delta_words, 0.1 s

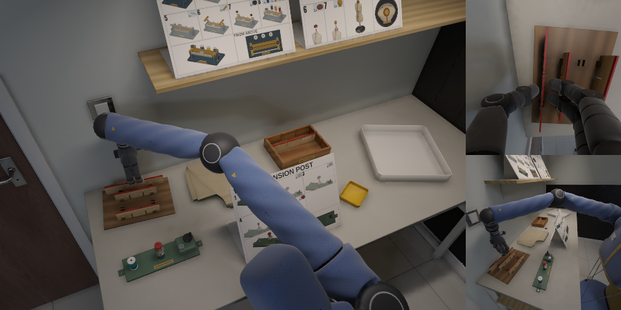R -402 1096 958, 1 100 -1, 29 -1 -96, 16, tips 0 -19 176, 15 19 178, -15 18 178. Base. Camera 1184, 0 71 70, 100 0 0

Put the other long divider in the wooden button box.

R left 13 near 3 tipaway 1 close 1t500500500i500500500m500500500 B500500500
